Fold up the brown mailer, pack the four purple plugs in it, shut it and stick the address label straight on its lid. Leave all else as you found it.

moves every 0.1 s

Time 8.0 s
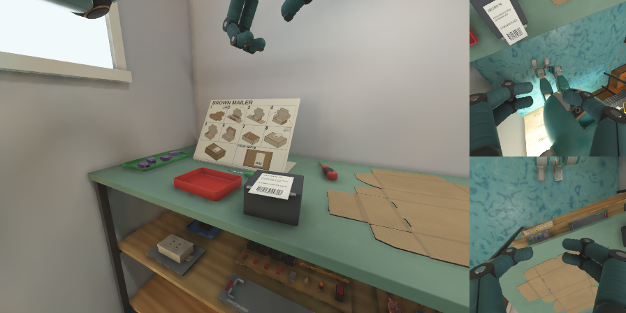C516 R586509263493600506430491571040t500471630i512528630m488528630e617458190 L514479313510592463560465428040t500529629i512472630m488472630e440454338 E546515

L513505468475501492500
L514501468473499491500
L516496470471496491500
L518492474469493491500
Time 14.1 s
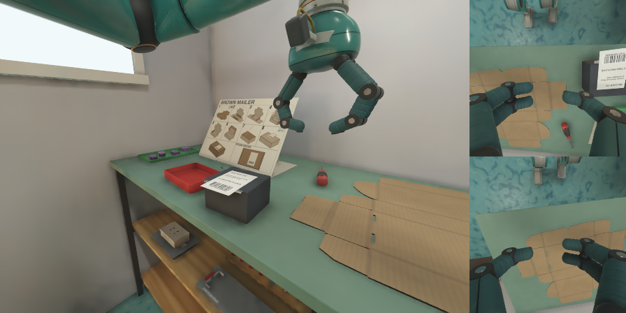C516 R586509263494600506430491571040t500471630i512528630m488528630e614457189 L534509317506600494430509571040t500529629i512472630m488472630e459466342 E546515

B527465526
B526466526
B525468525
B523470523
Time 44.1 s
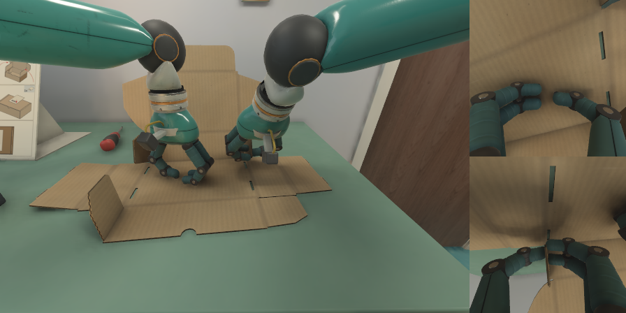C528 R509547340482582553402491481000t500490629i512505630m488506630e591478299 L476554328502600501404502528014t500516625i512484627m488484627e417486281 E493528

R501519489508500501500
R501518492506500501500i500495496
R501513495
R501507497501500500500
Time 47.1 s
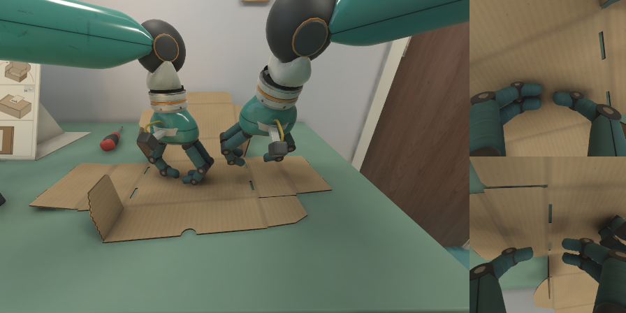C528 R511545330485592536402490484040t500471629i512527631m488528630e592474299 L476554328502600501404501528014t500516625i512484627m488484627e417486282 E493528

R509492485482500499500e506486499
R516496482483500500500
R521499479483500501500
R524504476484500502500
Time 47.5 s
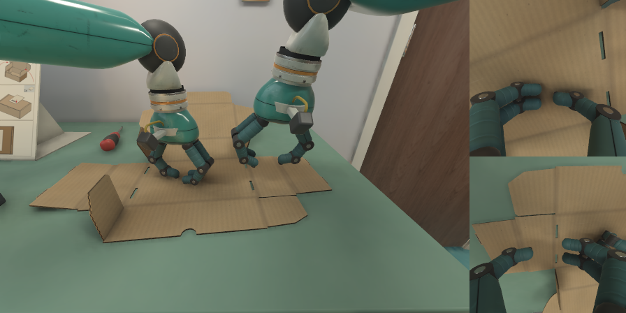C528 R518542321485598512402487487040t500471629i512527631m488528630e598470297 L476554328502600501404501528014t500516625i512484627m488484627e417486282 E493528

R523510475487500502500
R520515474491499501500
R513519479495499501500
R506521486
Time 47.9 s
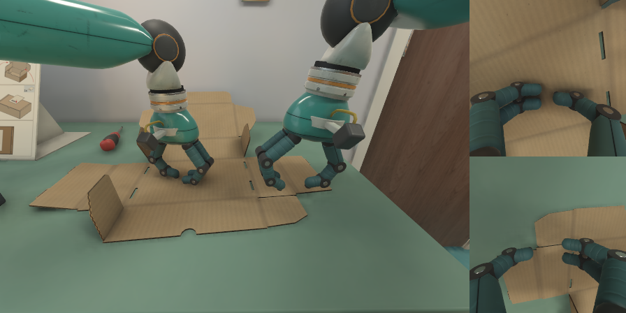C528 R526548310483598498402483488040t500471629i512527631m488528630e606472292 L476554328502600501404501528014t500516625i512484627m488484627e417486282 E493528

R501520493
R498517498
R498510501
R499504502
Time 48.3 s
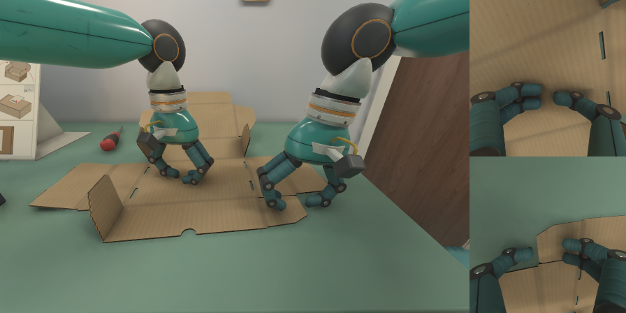C528 R526554308483598498402483488040t500471629i512527631m488528630e606476292 L476554328502600501404501528014t500516625i512484627m488484627e417486282 E493528

hold
hold
R496501501t500499502 L496516499
R493501501 L496517499
R492500501499500500500
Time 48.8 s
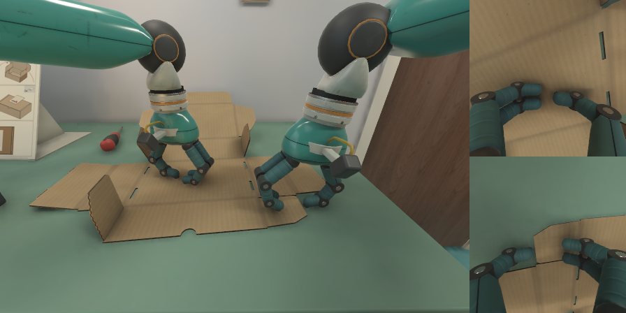C528 R525554308483599498402483489040t500471629i512527631m488528630e605476292 L476555328502600501404501528014t500516625i512484626m488484626e417486282 E493528

R492499501
R494493502499500504500e503495499
R495487502499500509500t500502500e512492494
R495484502499500511500
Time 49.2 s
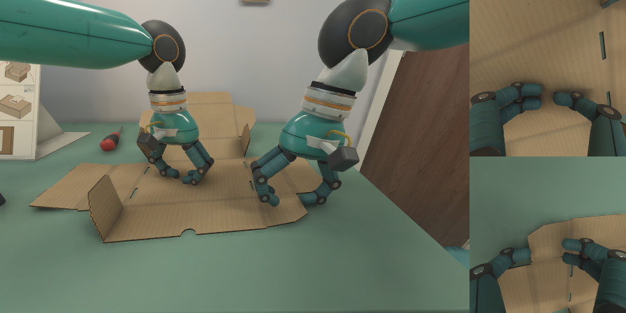C528 R523551308478597496403477489044t500467631i512527631m488528630e606474292 L476555328502600501404501528014t500516625i512484626m488484626e417486282 E493528

R494483502499500511500t500505498
R492483501499500511500t500507498
R490485501499500511500t500508498
R487487501499500511500t500508498
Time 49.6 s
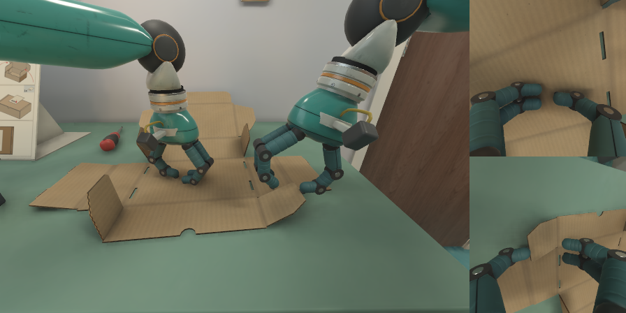C528 R521544307463593495408463490044t500467630i512527631m488528630e612472288 L475554328502600501404501528014t500516625i512484626m488484626e417486282 E493528

R484488501499500511500t500508498
R479492500499500510500t500508499 L496517500
R476498500499499507500
R473504500t500501504
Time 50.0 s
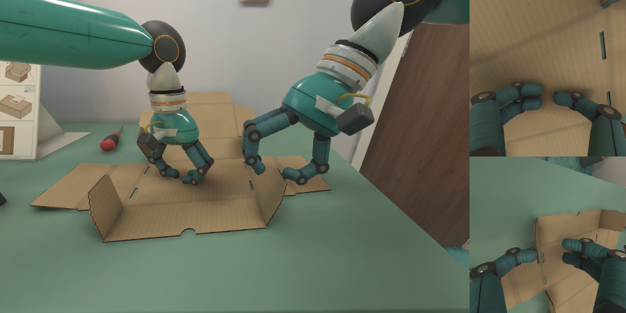C528 R514538307452588494413452490032t500479624i512527631m488528630e612473288 L475555329502600501404501528014t500516625i512484626m488484626e417487282 E493528

R471509500t500496506
R471510500500500499500t500495504
R474510499501500496500t500495502e473505516
R477513499501500494500t500496502e471504515
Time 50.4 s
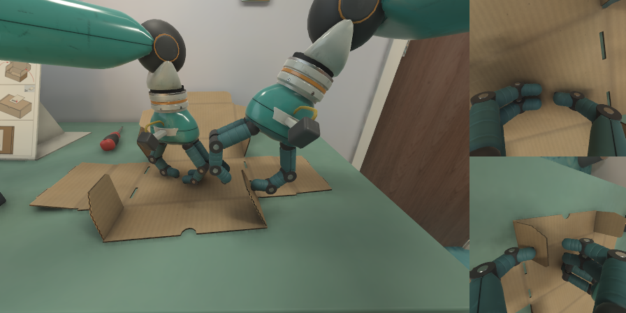C528 R502542305454589494412454490037t500473630i512527631m488528630e601477294 L476554328502600501404501528014t500516625i512484626m488484626e417486282 E493528

R479516500500500493500t500496501e470506513
R482518500500500493500e472507511
R486517500501500494500
R492511501501500496500t500499499
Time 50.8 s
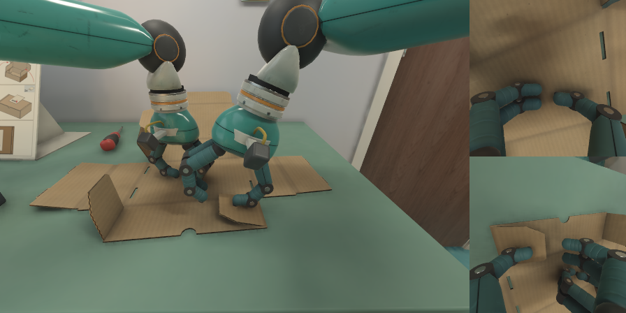C528 R495549304462592495408462489041t500470631i512527631m488528630e589480299 L476554328502600501404501528014t500516625i512484626m488484626e417486282 E493528

Rt500500499
hold
R501501501500500499500
R504497502500500494500t500501500
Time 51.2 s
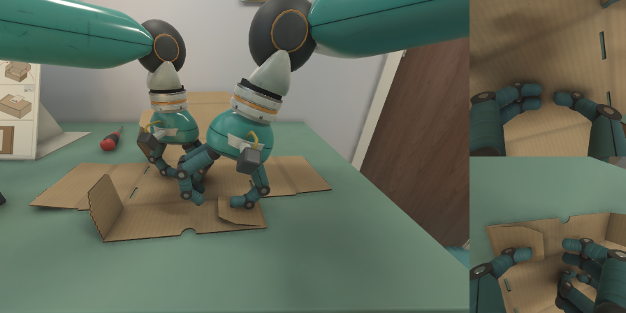C528 R494550304465594496407465489041t500470630i512527631m488528630e588480300 L476554328502600501404501528014t500516625i512484626m488484626e417486282 E493528

R508493503500500489500
R511493504501500489500
R513496503501500490500
R516500503501500492500
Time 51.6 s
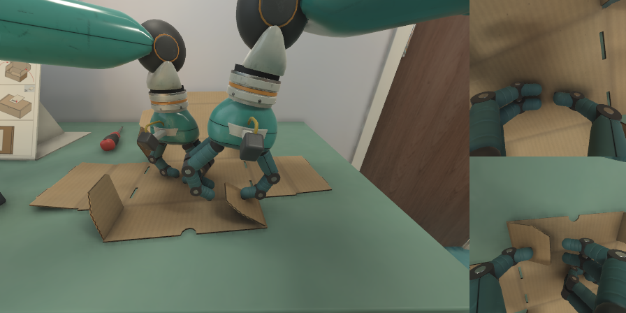C528 R500547305480598497403480489040t500471630i512527631m488528630e585475301 L476554328502600501404501528014t500516625i512484626m488484626e417486282 E493528

R516502504502500495500t500504500i500496500m500496500
R517499504504500497500t500512500i500488500m500488500
R518495504507500498500i500488500
R520492505510500500500t500509500i500495500m500495500
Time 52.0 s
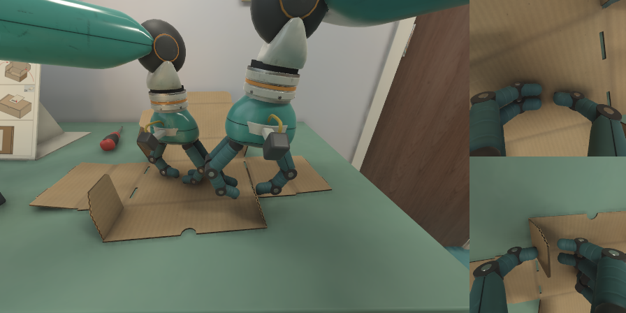C528 R507546306485599504402486488022t500480630i512519631m488519631e589472300 L476554328502600501404501528014t500516625i512484626m488484626e417486282 E493528

R519490505511500501500i500496500m500496500
R511493504507500500500t500496499i500498499m500498500
Rt500498499m500497500
Rt500499499m500499499
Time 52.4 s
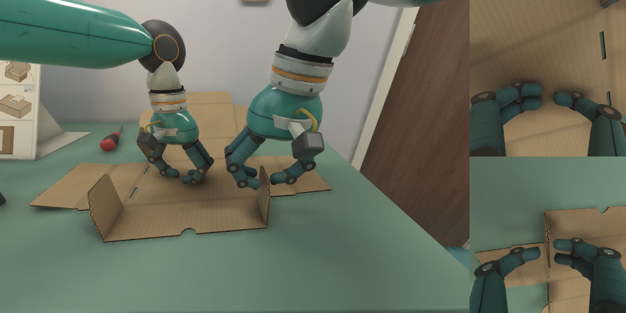C528 R513543307484598515402486486018t500481629i512516630m488516630e595470298 L476554328502600501404501528014t500516625i512484626m488484626e417486282 E493528

Rt500504499i500497499m500498499
Rt500505500i500496500m500495500
Rt500505501i500496501m500496501
Rt500504501i500496501m500496501
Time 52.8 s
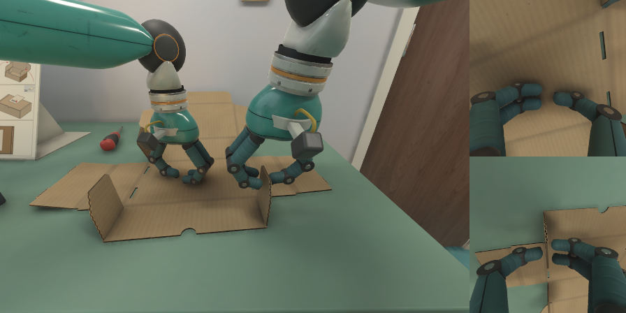C528 R513543307485598515402487486010t500485629i512512630m488512630e595470298 L476554328502600501404501528014t500516625i512484626m488484626e417486282 E493528

Rt500504500i500496500m500495500
Rt500504500i500495500m500495500
Rt500504500i500495500m500495500
Rt500504500i500495500m500496500
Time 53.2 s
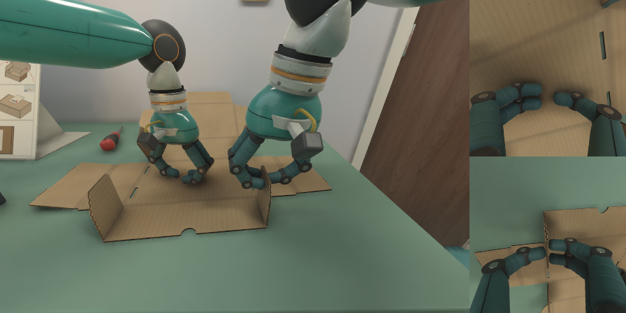C528 R513543307485598515402487486001t500489630i512507631m488507631e595470298 L476554328502600501404501528014t500516625i512484626m488484626e417486282 E493528

Rt500500499i500499499m500499499
Rt500503497i500498498m500497498
Rt500506495i500496496m500495496
Ri500495497
Rt500507496i500494497m500494497
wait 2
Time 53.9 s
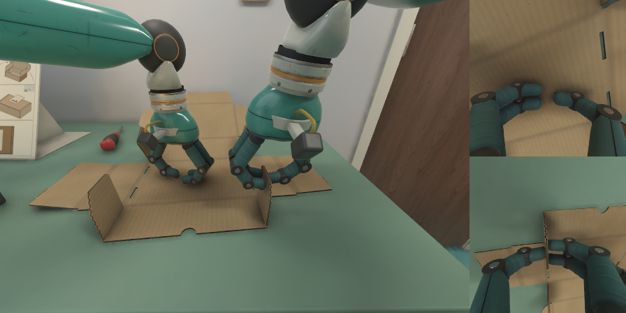C528 R513543307485598515402487486000t500490629i512506630m488506630e595470298 L476554328502600501404501528014t500516625i512484626m488484626e417486282 E493528

R499500510494500500500
R498499519489500499500
R498501523487500499500e490497504
R497503524487500499500
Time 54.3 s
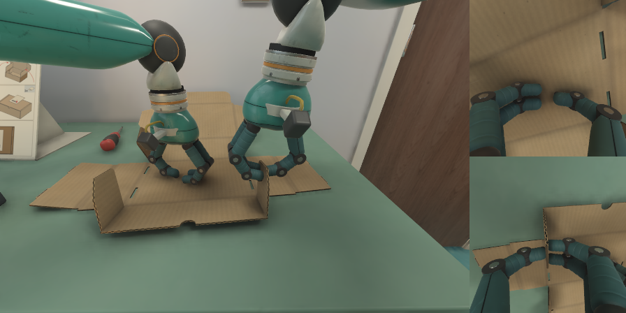C528 R512542312486599502402486488000t500490629i512506629m488506630e593469299 L475554329502600501404501527014t500516625i512484626m488484626e417486282 E493528

R498506525487501498500
R498510524486500498500
R498513522487500499500
R498515519488500499500
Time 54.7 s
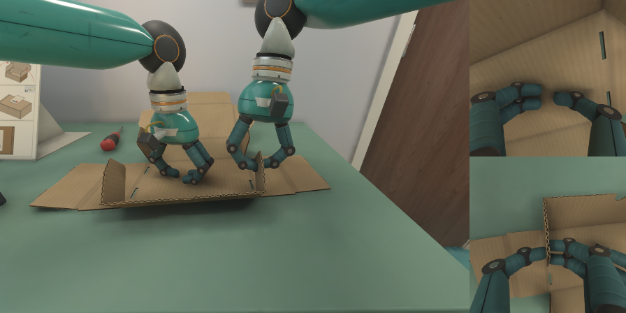C528 R511544320488598482401487491000t500490628i512506629m488506631e585472302 L476555329502600501404501527014t500516625i512484626m488484626e418486282 E493528

R499516516488500499500
R499518514490500499500
R499519512492500499500
R500517509493500499500
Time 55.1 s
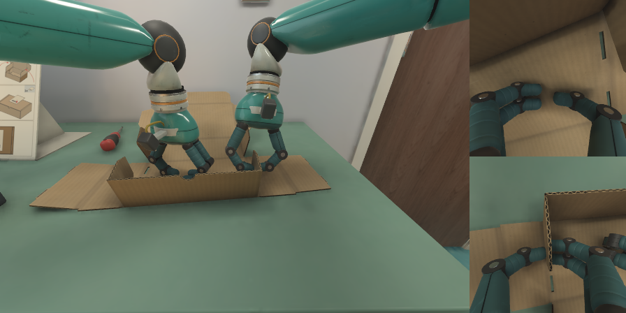C528 R510550325490594467401487493000t500490628i512506629m488506631e576478303 L476555329502600501404501527014t500516625i512484626m488484626e418486282 E493528

R501512506i500495499m500494495
hold
hold
R501504502t500505498i500496499m500495497
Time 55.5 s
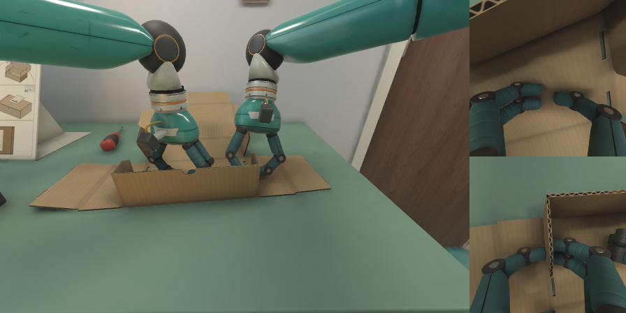C528 R510552326490593464401487494000t500491628i512507630m488506631e574480303 L476554329502600501404501527014t500516625i512484626m488484626e418486282 E493528

R501503502t500502499i500498499m500498499
R501501502t500499500i500501500m500501500
R501500501t500498500i500502500m500502500
R501500501t500496500i500503500m500503500
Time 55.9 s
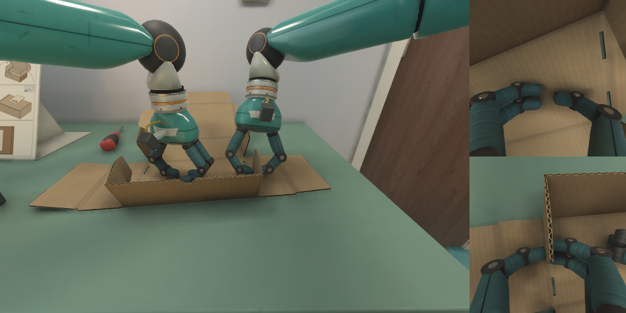C528 R511552325490593465401487494002t500489628i512508630m488508631e574480303 L476554329502600501404501527014t500516625i512484626m488484626e418486282 E493528

Rt500495500i500504500m500505500
Rt500488501i500512500m500514500
R499501501t500483502i500518501m500519500
Rt500487502
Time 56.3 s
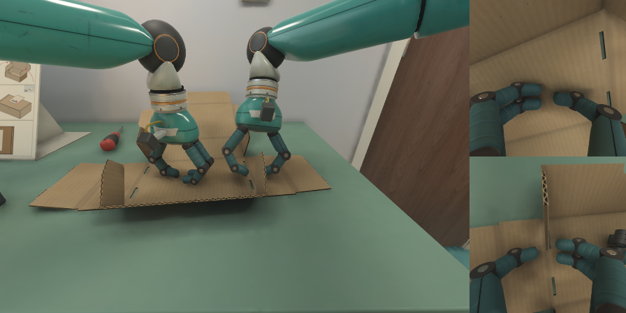C528 R511551325490593465401487494030t500475630i512522631m488522631e574480303 L476554329502600501404501527014t500516625i512484626m488484626e417486282 E493528

hold
R500499502501501500500
R501486504506505500500
R501472506512509500500t500500499e523474499
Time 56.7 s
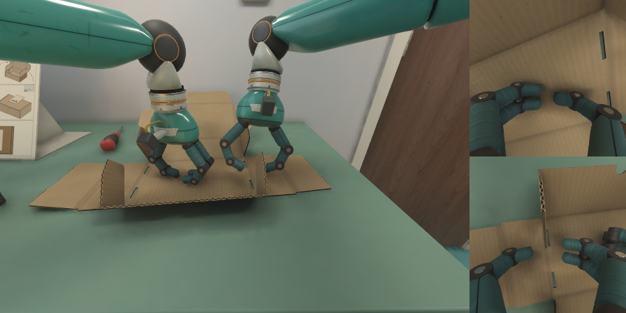C528 R511547326489595472401488498040t500471631i512528631m488528631e577478303 L476554329502600501404501527014t500516625i512484626m488484626e418486282 E493528

R502466506514511500500e524469498
R503467505514511499500
R503470506512511499500
R505475508508511500500
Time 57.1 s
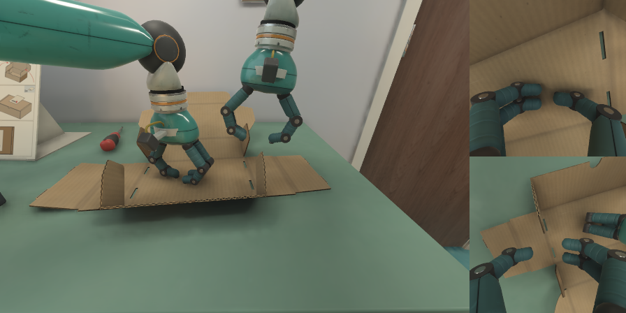C528 R512534328486599492401487510040t500471630i512528631m488528631e586465301 L476555329502600501404501527014t500516625i512484626m488484626e418486282 E493528

R509483509501512501500
R512490509495512501500
R515497510490512501500
R517500511486512502500
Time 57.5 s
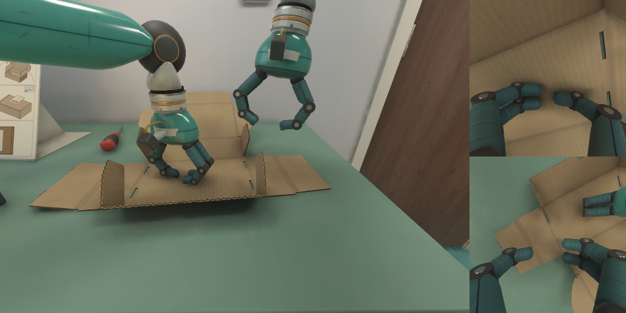C528 R518528332483598487406488531040t500471630i512528631m488528631e591463300 L476555329502600501404501527014t500516625i512484626m488484626e418486282 E493528

R518502511485513502500
R517502510486513502500
R517502510486512502500
R517502510486512502500
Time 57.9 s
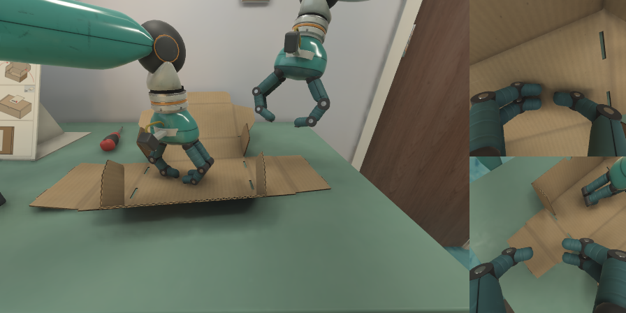C528 R526528335476592470414494551040t500471630i512528631m488528631e592466300 L476555329502600501404501527014t500516625i512484626m488484626e418486282 E493528

R516504510486512503500
R513507510487513504500
R508511510489514506500e500511500
R503515510491514507500
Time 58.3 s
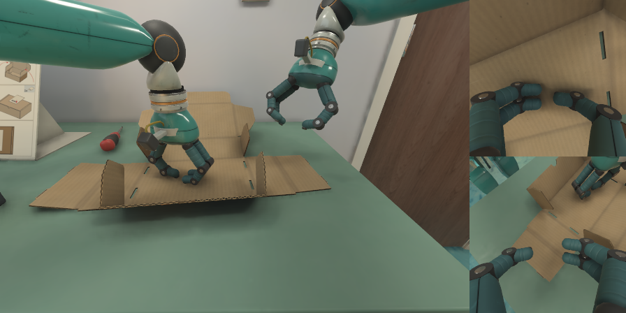C528 R530531339462583460427498568040t500471630i512528631m488528631e591471300 L476554329502600501404501527014t500516625i512484626m488484626e417486282 E493528

R500518509493514508500
R497519508493514510500
R497521508493515510500
R496521508493515510500
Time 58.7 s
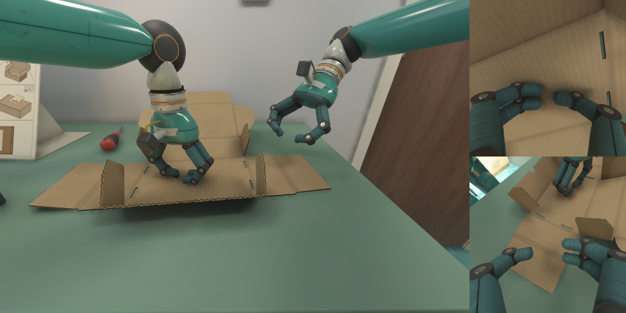C528 R529538341444574462441498581040t500471630i512528631m488528631e593480298 L476554329502600501404501527014t500516625i512484626m488484626e417486282 E493528

R497520508494515510500
R497521508494515509500
R496521508493515509500
R496519508493514509500
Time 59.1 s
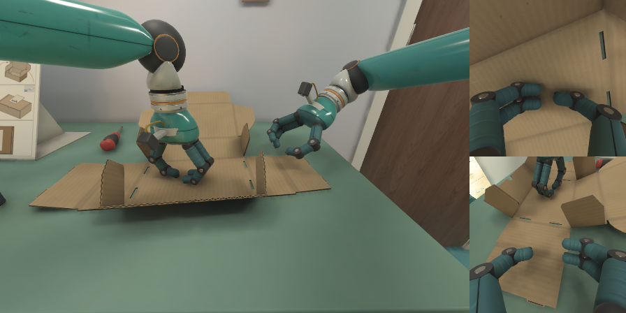C528 R527547345425559471464500593040t500471630i512528631m488528631e594489295 L476554329502600501404501527014t500516625i512484626m488484626e417486282 E493528

R498512505496509506500
R500505503
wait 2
R499502501
hold
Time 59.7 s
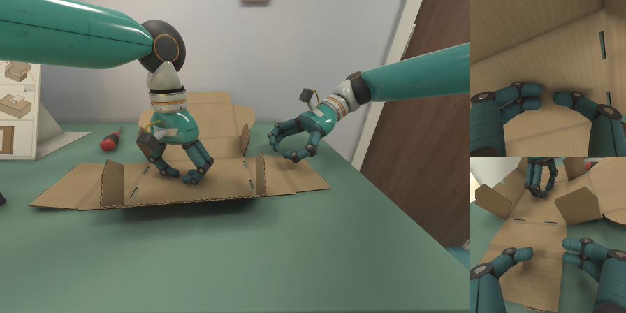C528 R527548346421556474468501595040t500471630i512528631m488528631e594493294 L476554329502600501404501527014t500516625i512484626m488484626e417486282 E493528

R499502501
R499503501
hold
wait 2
Rt500497502i500504502m500503502
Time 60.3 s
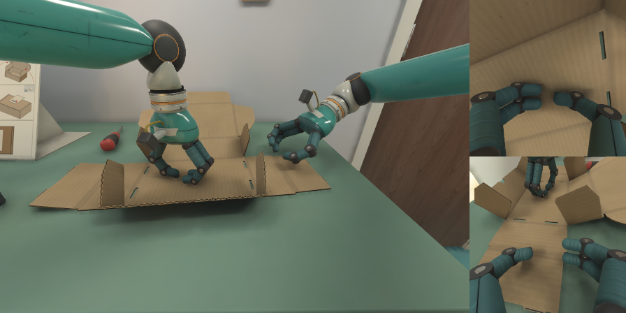C528 R526549345421556473468501595040t500471630i512528631m488528631e594493294 L476554329502600501404501527014t500516625i512484626m488484626e417486282 E493528

Rt500480509i500520510m500520510
Rt500455508i500548509m500548509
Rt500439497i500564497m500564497
Rt500448488i500554487m500554487
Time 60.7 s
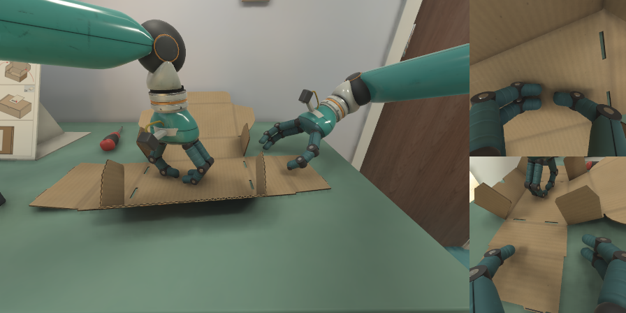C528 R526549345421556473468501595125t500429639i512572642m488572642e594493294 L476554329502600501404501527014t500516625i512484626m488484626e417486282 E493528

hold
Rt500487492
hold
hold
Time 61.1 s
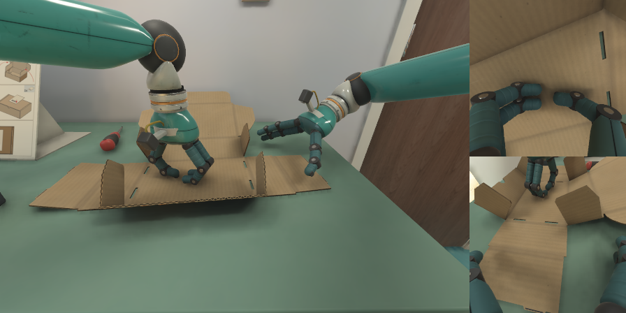C528 R526549345421556473468501595126t500399626i512601630m488602629e594493294 L476554329502600501404501527014t500516625i512484626m488484626e417486282 E493528

R498507508499500502500
R494512513499500503500
R481510508499499503500
R469504502499499503500
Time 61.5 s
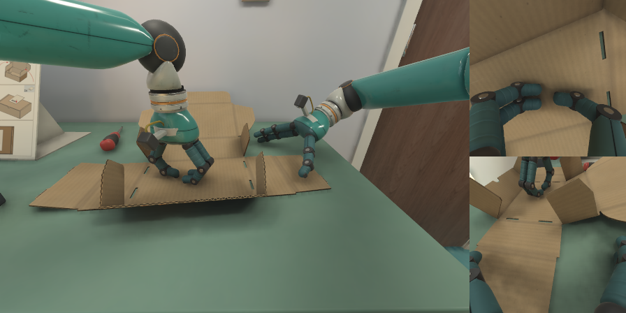C528 R523552348419552472468501595126t500398626i512601630m488602628e585496296 L476554329502600501404501527014t500516625i512484626m488484626e417486282 E493528

R464502499499499502500
R467502497499499502500
R479501492500499502500
R493501486502499502500
